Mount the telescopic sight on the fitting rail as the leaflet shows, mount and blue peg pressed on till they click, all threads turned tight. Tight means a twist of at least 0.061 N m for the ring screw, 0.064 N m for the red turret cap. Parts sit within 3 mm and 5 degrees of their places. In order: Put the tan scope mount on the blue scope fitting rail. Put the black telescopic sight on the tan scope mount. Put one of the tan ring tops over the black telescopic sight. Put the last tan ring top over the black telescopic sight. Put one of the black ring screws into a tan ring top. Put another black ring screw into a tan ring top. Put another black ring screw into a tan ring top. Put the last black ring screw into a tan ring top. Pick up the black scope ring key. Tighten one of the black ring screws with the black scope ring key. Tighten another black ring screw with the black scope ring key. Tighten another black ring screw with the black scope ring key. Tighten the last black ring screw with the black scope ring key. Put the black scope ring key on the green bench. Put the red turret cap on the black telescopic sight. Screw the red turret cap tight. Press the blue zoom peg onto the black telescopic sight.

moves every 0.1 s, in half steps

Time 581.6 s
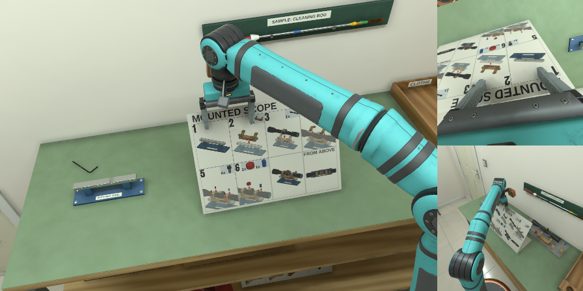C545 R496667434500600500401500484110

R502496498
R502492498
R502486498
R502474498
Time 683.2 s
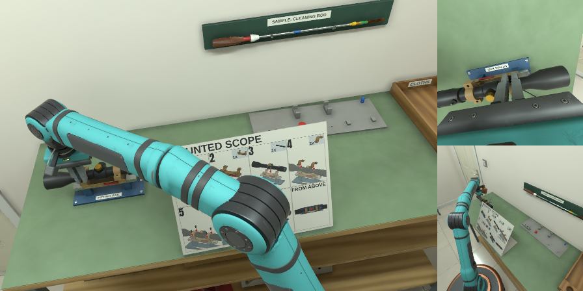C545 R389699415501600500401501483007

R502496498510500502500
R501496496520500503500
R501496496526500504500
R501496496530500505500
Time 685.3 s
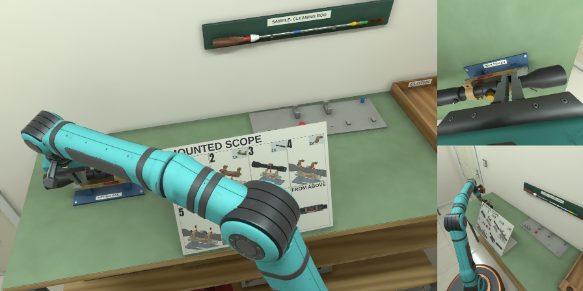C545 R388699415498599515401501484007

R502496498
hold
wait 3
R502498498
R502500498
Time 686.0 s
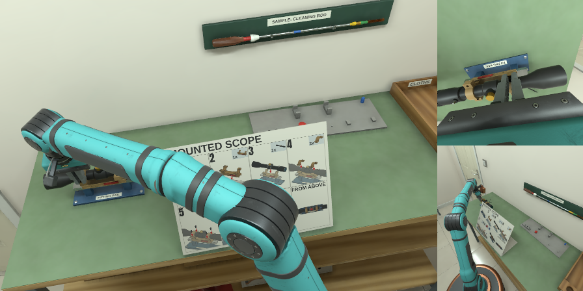C545 R388699415498599514401501484007

hold
R502500498
hold
hold
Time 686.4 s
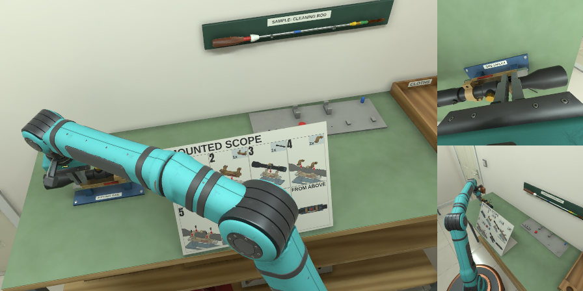C545 R388699415498599514401501484007

hold
R502496500
R502494502
hold
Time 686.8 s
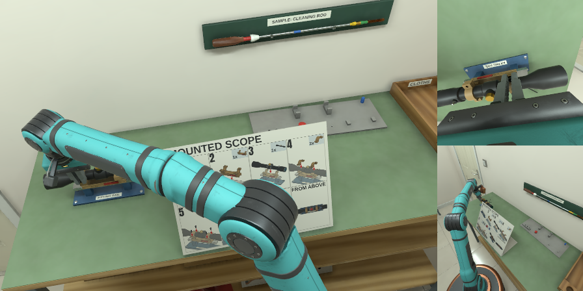C545 R388699415499599514401501484007

hold
hold
hold
hold
hold
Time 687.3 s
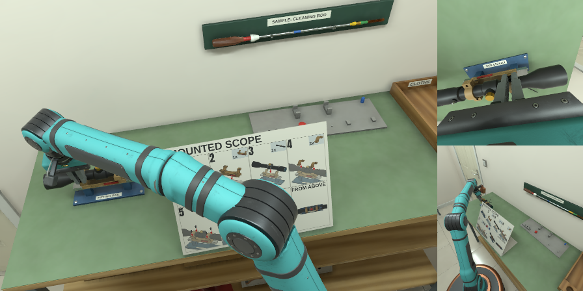C545 R388699415498599514401501484007

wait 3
R504496499
hold
R506496499
R506496499
hold
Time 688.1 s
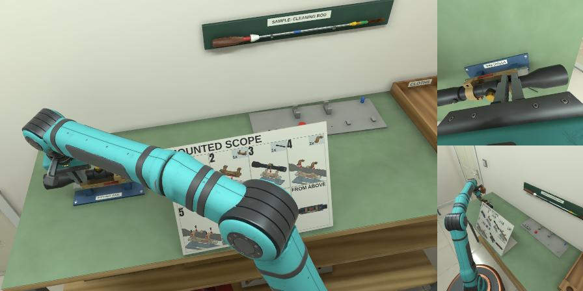C545 R389699415498599514401501484007

hold
hold
R502492498
R502488498
R502480498
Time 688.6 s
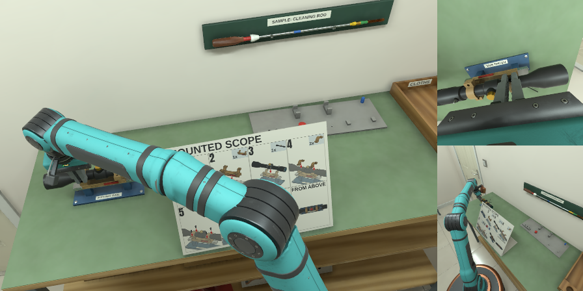C545 R389698415499599514401501484007

R503476496
hold
R503488496
hold
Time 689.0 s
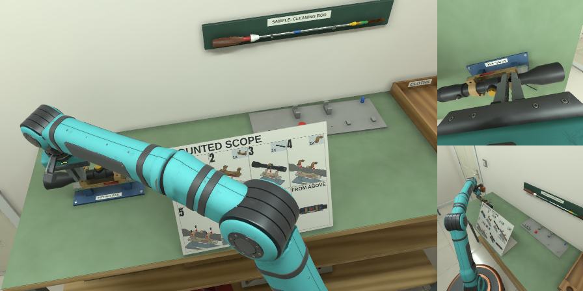C545 R389696415498599514401501484007

hold
hold
R502498498496500499500
R502498498492500497500
R502500500485500493500
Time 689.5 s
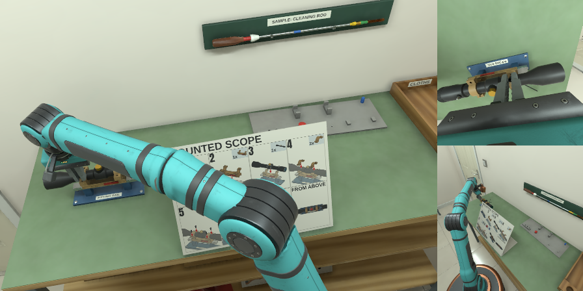C545 R389696415499599511401501484007

R500502500479500490500
R500502498477500490500
R500504498477498492500
R500506498483500493500
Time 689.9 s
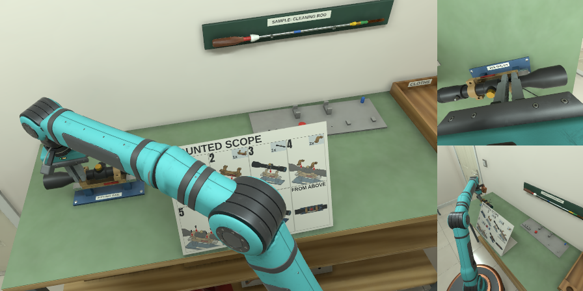C545 R388697415504600499402504483007

R502508498
R502508498
R502508498
hold
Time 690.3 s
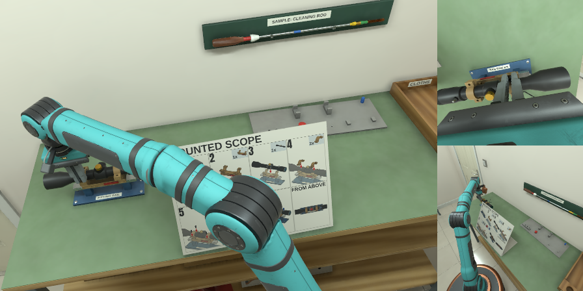C545 R388699415506600496402505483007

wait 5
R502498498
R502500498
hold
R502500498
hold
hold
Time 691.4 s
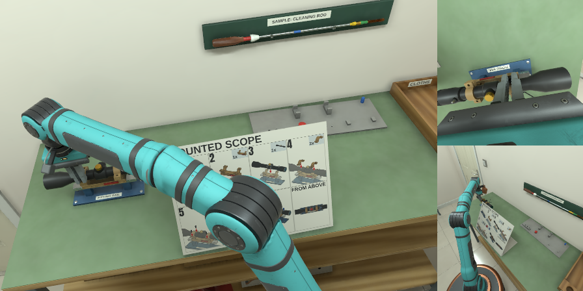C545 R388699415506600496402505483007

hold
hold
R500500500
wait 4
R502498498
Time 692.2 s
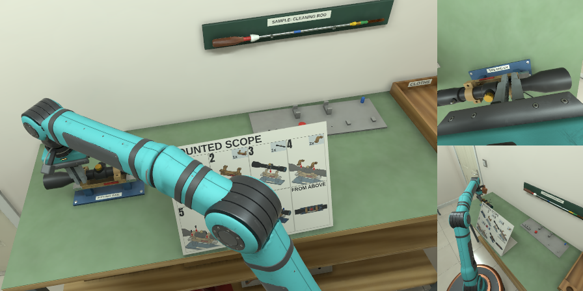C545 R388699415506600496402505483007

R502496498500500500510
hold
hold
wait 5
R505488497
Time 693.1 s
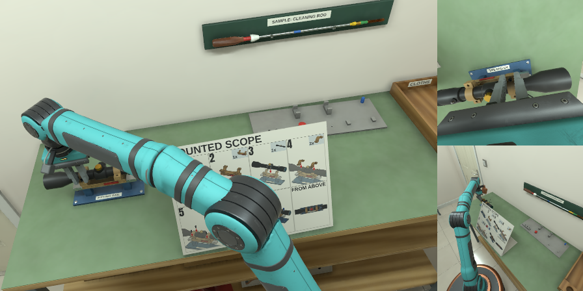C545 R388699415506600496402505483017

R505480497
R503474496
R503472496
R500464498
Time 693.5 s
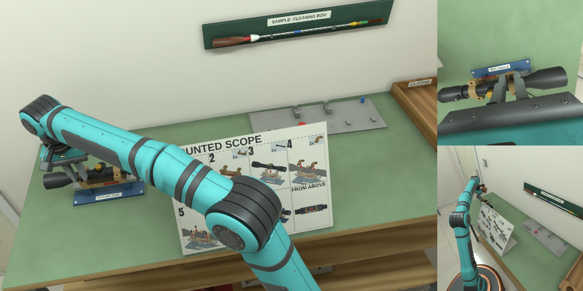C545 R388696415506600496402505483017

R502448498
R504428499
R508414501
R523414508502504502500
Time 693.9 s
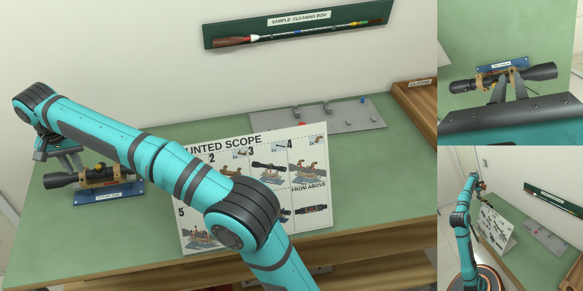C545 R389686415506600496402505483017

R540424515502508502500
R567446525502514502500
R590468536500520500500
R612496550500524500500
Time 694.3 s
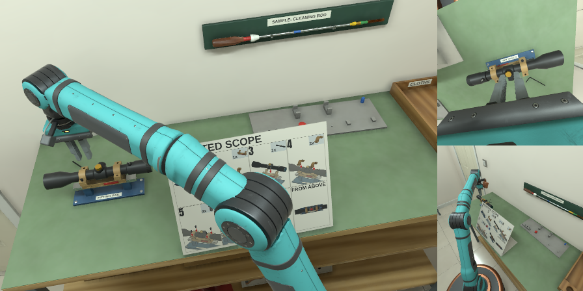C545 R399678419505600496400504491017

R630514558502530500500
R644528563502532502500
R650534565502534502500
R651536566502532502500
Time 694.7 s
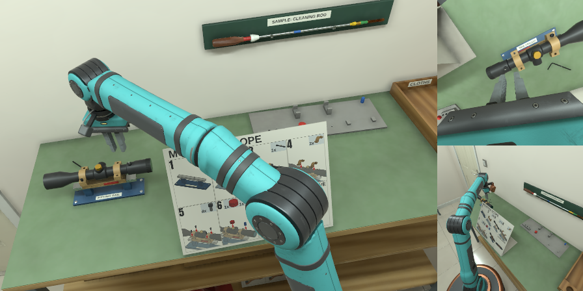C545 R421682429503600496400503508017

R652538567502534500500
R652538566504532500500
R652538566504534499500
R652536565504534501500
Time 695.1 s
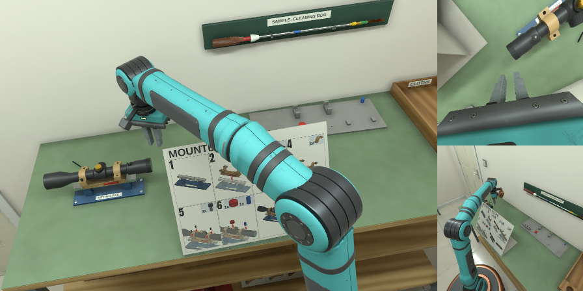C545 R444689440502600497404503526017

R653538567502534501500
R652538567502534501500
R653538567502532499500
R653538567504532498500
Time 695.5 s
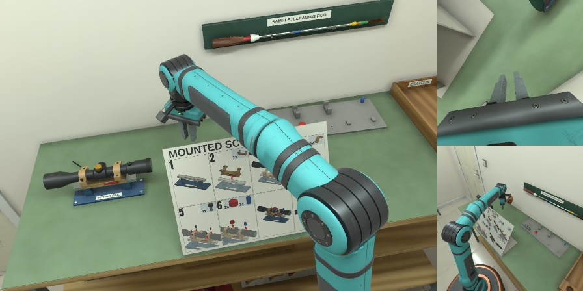C545 R468695451500600497410502544017

R652538567504534498500
R652538568504534500500
R652536567504534500500
R653536568504534500500
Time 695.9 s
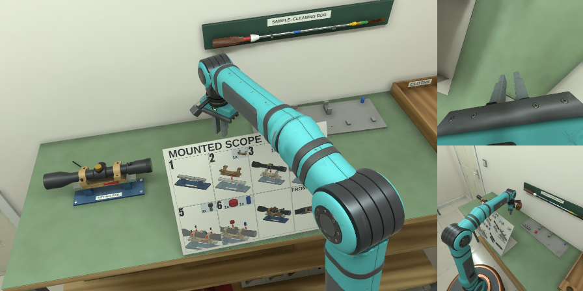C545 R492702462500600499420500560017

R653538568502534499500
R649538567502532499500
R643536565502530499500
R626532557503528497500
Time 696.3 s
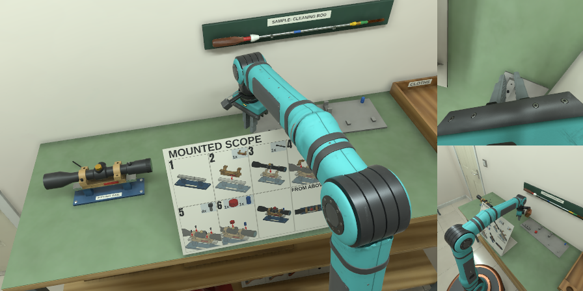C545 R515708473499600499432500573017

R608524547503524497500
R580518534504518498500
R554512522503512500500
R531506512
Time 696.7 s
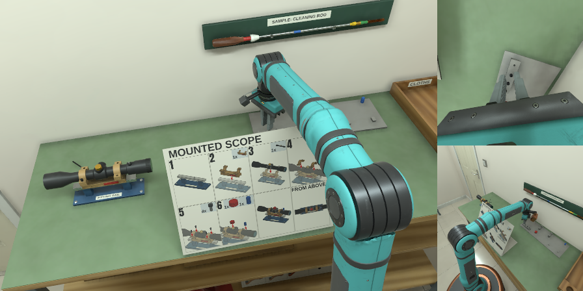C545 R527711478500600501439499579017

hold
hold
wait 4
R498498499
R496498499
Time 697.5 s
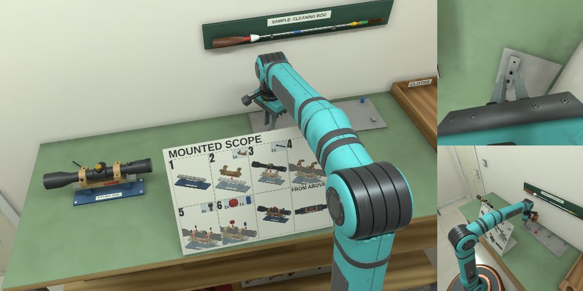C545 R528712479500600501440499580017

hold
R498498499
hold
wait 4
R501506498
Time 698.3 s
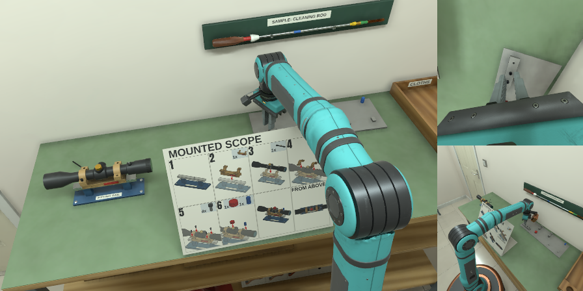C545 R528712479500600501440499580017

R501518498498500499500
R501530498
R500538497
R500534497
